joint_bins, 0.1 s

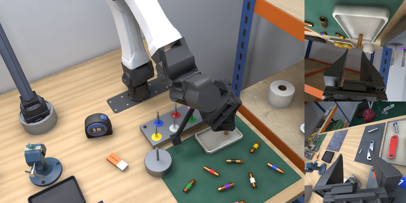R joints -60 -8 144 58 27 96, 296 -363 944, 72 54 -43, 43 -84 -33, 75. L joints -4 -10 139 23 138 56, 336 422 880, 27 76 -59, -95 31 -3, 38. Camera 732 35 1525, -63 29 -72, 49 87 -8

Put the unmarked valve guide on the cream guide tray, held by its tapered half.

128 128 128 128 128 128 255 131 123 121 141 128 131 255
